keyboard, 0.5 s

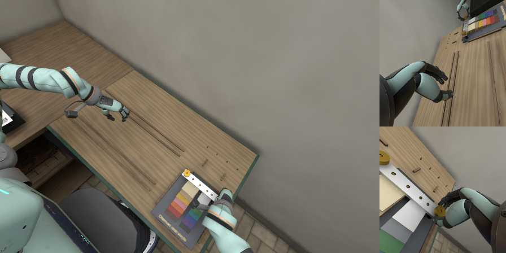R 190 681 95, 0 100 -1, 65 1 76, 26, tips 13 22 104, 20 61 105, 5 60 105. L -211 578 365, 0 100 0, -99 0 -12, 25, tips 13 -21 104, 20 -58 105, 5 -58 105. Base. Camera 1599, 10 85 51, 99 -11 0

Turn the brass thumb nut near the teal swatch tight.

R> d1 s1 q48 z3 thumb 0 -3 0 middle 0 1 0 L> w1
